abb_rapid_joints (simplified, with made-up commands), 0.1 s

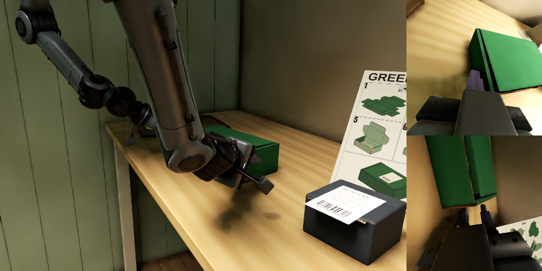R joints 5 38 -70 70 29 12 -37, 405 -194 52, 78 47 -41, 43 6 90, 30. L joints -6 24 -61 82 34 -13 43, 363 96 52, 78 -23 -58, -13 -97 21, 0. Torso joints 640. Base. Camera -12 -736 322, 46 85 -28, 88 -48 0
T_ROB_R: MoveAbsJ [4.8,37.6,-70.3,70.4,29.4,11.8,-36.7], v10, fine, tool0;
T_ROB_R: g_MoveTo 30.0;
T_ROB_L: MoveAbsJ [-6.4,24.4,-60.8,81.5,33.6,-13.3,42.7], v10, fine, tool0;
T_ROB_L: g_MoveTo 0.0;
Set_torso [639.8];
Set_base [0.0,0.0,0.0];

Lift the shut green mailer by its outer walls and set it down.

T_ROB_R: MoveAbsJ [4.8,37.4,-70.4,70.7,29.3,11.4,-36.9], v60, fine, tool0;
T_ROB_L: MoveAbsJ [-6.2,23.6,-60.9,81.2,33.6,-13.7,42.4], v40, fine, tool0;
T_ROB_L: g_MoveTo 0.2;
